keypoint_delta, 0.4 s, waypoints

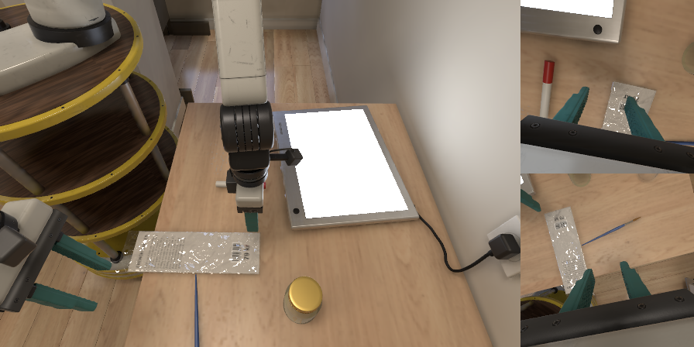R -244 415 113, 26 97 -1, -6 0 -100, 44. L -22 559 305, 0 100 -1, -3 -1 -100, 61. Camera 646, -1 80 59, 100 1 0

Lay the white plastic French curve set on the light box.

R500500500 L387504458500501462502501537
